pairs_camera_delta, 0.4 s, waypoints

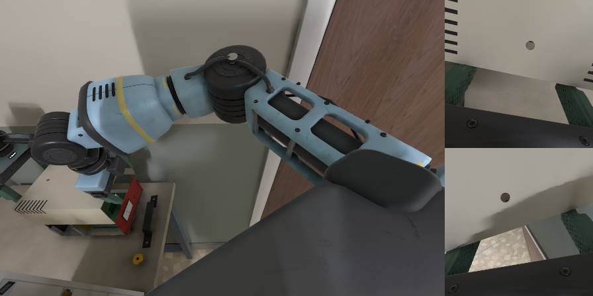R -270 92 486, 1 52 86, -2 -86 52, 91. L -491 91 472, -2 71 71, 2 71 -71, 90. Base. Camera 565, 0 -71 -70

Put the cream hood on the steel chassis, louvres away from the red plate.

R: position x=-8 y=+4 z=+2 rotation rx=+0.0 ry=+0.0 rz=+0.7 grip=-1 | L: position x=+15 y=+4 z=+7 rotation rx=-0.5 ry=+1.4 rz=-0.7 grip=-1 | base forward=+0 left=+0 turn_left=+0.0
